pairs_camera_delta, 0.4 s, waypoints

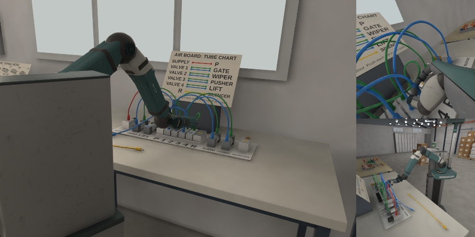R 43 25 1316, -4 16 99, 100 3 4, 1, tips 18 36 106, 18 58 107, 6 45 63. Base. Camera 502, 4 -96 -29

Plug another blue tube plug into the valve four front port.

position x=+20 y=+5 z=+22 rotation rx=-0.1 ry=+0.0 rz=-0.3 grip=-1 thumb thumb_x=+1 thumb_y=+15 thumb_z=-9 index index_x=+3 index_y=-15 index_z=-8 middle middle_x=+0 middle_y=+0 middle_z=-1
